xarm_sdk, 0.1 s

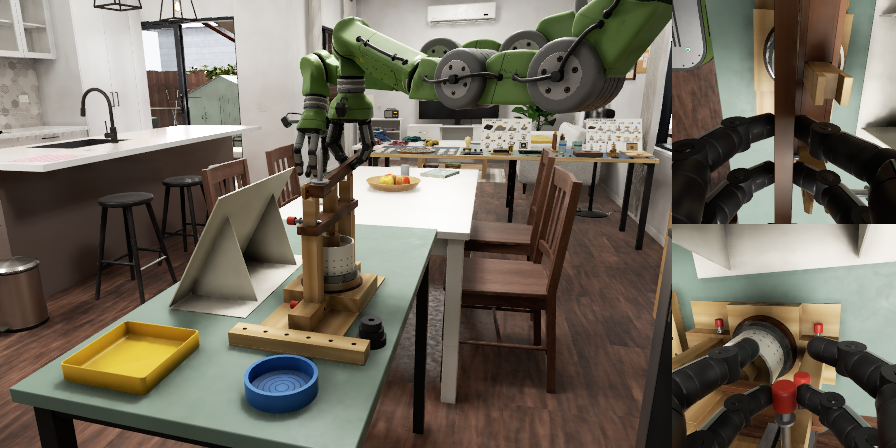R 703 -193 280, 0 26 -97, -3 -97 -26, 30, tips 18 -23 147, 18 23 146, -18 14 148, -18 -14 148. L 575 -110 319, 3 -6 -100, 100 -1 3, 5, tips 18 11 146, 18 -11 146, -18 -10 146, -18 11 146. Base. Camera 259 948 479, 31 -91 -26, -95 -31 -2
right.set_servo_cartesian([703.1, -192.6, 280.4, -165.0, 0.3, -1.8])
right.set_gripper_position(204)
right.move_thumb(18.4, -23.3, 147.1)
right.move_index(18.4, 23.0, 146.5)
right.move_middle(-18.4, 14.3, 147.6)
right.move_ring(-18.4, -14.4, 147.6)
left.set_servo_cartesian([575.4, -110.2, 318.6, 178.2, 3.4, 89.3])
left.set_gripper_position(37)
left.move_thumb(18.1, 10.6, 145.6)
left.move_index(18.4, -10.8, 145.7)
left.move_middle(-18.4, -10.4, 145.8)
left.move_ring(-18.4, 10.9, 145.9)
base.move(0.0, 0.0, 0.0)

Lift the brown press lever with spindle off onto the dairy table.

right.set_servo_cartesian([689.6, -191.2, 282.2, -165.1, 0.3, -1.8])
right.set_gripper_position(203)
right.move_thumb(18.4, -23.2, 147.1)
right.move_index(18.4, 23.3, 146.2)
right.move_middle(-18.4, 4.3, 144.2)
right.move_ring(-18.4, -4.3, 144.2)
left.set_servo_cartesian([540.6, -107.8, 279.3, 178.0, 4.2, 90.0])
left.set_gripper_position(0)
left.move_thumb(18.1, -14.1, 131.1)
left.move_index(18.4, 22.9, 124.0)
left.move_middle(-18.4, 25.4, 123.1)
left.move_ring(-18.4, -24.9, 123.3)
base.move(-0.1, -0.2, 0.0)
